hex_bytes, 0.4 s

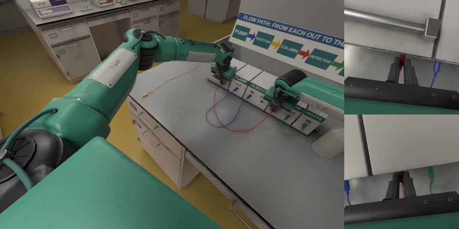R 473 512 490, 31 91 27, 67 -1 -74, 10. L 282 512 695, 31 91 29, 68 0 -73, 10. Base. Camera 574, 0 75 66, 100 0 0

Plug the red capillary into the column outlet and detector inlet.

78E8087D27F57BD7FCB5679E8007DA7F97A77FDB7E81A7FD7F7
